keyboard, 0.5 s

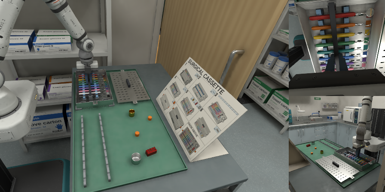R -266 593 889, 1 100 -2, 96 0 29, 11. Base. Camera 640, 6 60 80, 100 -10 0

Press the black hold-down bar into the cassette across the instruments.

> r8 s1 k1 x11
